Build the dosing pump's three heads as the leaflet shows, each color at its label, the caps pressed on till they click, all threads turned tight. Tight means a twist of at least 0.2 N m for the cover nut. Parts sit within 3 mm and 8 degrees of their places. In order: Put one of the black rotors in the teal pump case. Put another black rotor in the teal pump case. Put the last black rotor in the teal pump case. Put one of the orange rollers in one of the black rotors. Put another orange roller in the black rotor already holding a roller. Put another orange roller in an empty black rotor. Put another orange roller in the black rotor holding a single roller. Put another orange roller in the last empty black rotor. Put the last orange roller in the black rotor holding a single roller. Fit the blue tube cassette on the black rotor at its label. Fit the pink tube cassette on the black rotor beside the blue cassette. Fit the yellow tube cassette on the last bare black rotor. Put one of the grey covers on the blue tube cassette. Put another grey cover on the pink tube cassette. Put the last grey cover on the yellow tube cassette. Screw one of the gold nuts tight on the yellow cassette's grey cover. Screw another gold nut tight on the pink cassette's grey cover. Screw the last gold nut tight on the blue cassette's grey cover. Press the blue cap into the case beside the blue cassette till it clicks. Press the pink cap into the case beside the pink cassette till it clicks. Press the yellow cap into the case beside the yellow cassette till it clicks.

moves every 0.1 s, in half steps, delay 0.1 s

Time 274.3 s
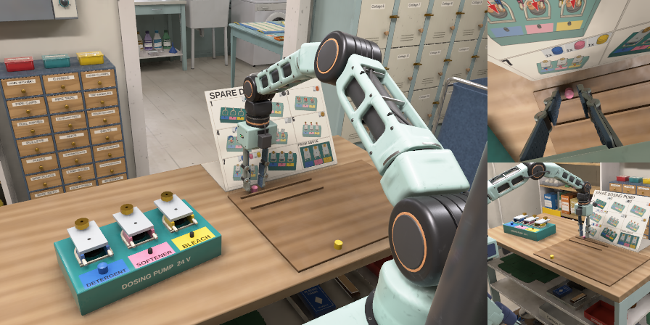C527 R513648506500600500586500550037e549542433

R500504500
hold
hold
R500500500500500500463
hold
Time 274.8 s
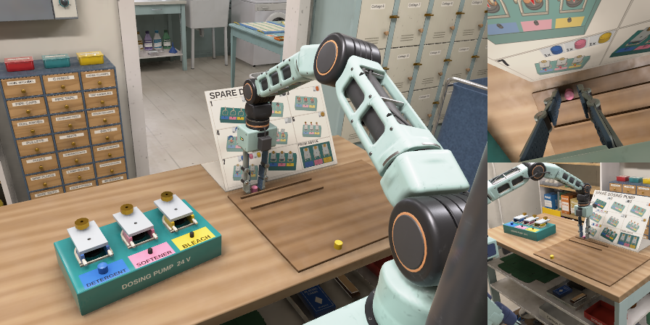C527 R513648506500600500586500550037e549542434

hold
hold
hold
hold
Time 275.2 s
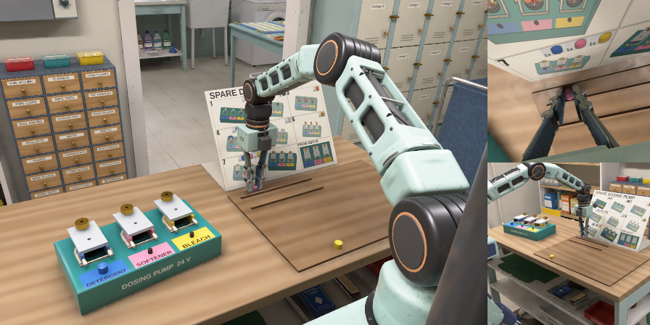C527 R513648505500600500586500550018e549542434

hold
hold
R500470500e507488498
R497436497e508468488
R483408475e503442473
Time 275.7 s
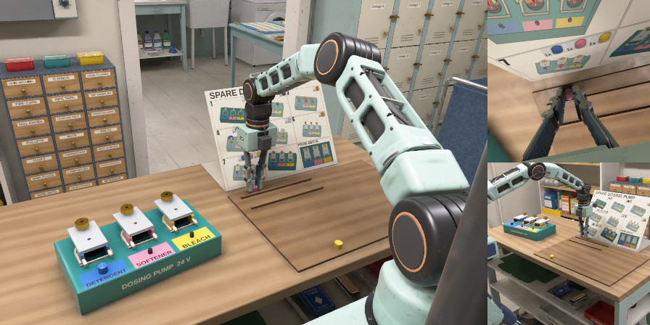C527 R513644506500600500587500550018e550538432

R465406448498498499500e494426460
R446422423499496497500e487422451
R433448404
R426470393498498499500
